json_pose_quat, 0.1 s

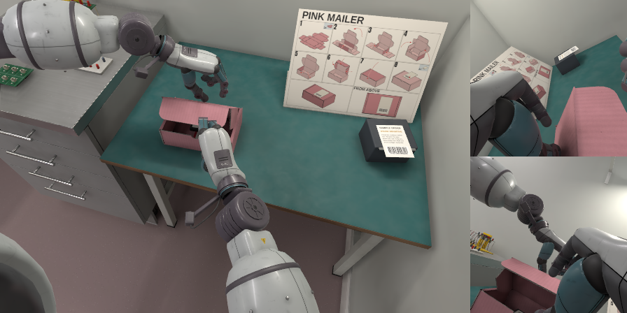R 545 -195 150, 67 44 -60, 58 20 79, 38, tips 21 18 153, 21 99 155, 9 54 93. L 710 -174 147, 8 -24 -97, -29 92 -25, 17, tips 21 -32 153, 23 -84 155, 9 -54 93. Base. Camera 103 -372 740, 56 12 -82, 21 -98 0
{"right": {"position": [0.545, -0.195, 0.150], "rotation": [0.183, 0.485, 0.752, 0.408], "gripper": 0.038, "thumb": [0.021, 0.018, 0.153], "index": [0.021, 0.099, 0.155], "middle": [0.009, 0.054, 0.093]}, "left": {"position": [0.710, -0.174, 0.147], "rotation": [0.019, -0.152, 0.980, -0.127], "gripper": 0.017, "thumb": [0.021, -0.032, 0.153], "index": [0.023, -0.084, 0.155], "middle": [0.009, -0.054, 0.093]}, "base": [0.000, 0.000, 0.000]}

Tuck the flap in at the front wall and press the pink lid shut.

{"right": {"position": [0.546, -0.169, 0.143], "rotation": [0.207, 0.545, 0.708, 0.398], "thumb": [0.022, 0.017, 0.153], "middle": [0.008, 0.054, 0.093]}, "left": {"position": [0.710, -0.173, 0.146], "gripper": 0.021, "thumb": [0.023, -0.028, 0.154], "index": [0.022, -0.084, 0.154]}}
